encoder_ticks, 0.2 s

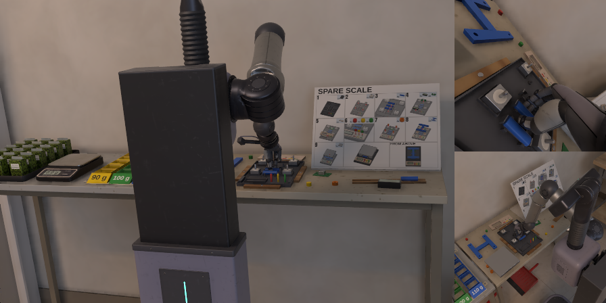R joints 124 -5 13 111 34 28 -24, 499 -66 18, 0 0 -100, 100 -6 0, 14, tips 12 26 104, 19 52 105, 6 53 105, -8 36 47. Torso joints 766. Base. Camera -1205 -491 550, 92 31 -25, 30 -95 -8
3459,1991,2195,3310,2437,2365,1775,14,12,26,104,19,52,105,6,53,105,-8,36,47,766,0,0,2048

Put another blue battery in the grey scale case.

3482,1989,2194,3322,2446,2354,1772,23,13,21,104,20,56,105,5,56,105,-8,35,51,766,0,0,2048
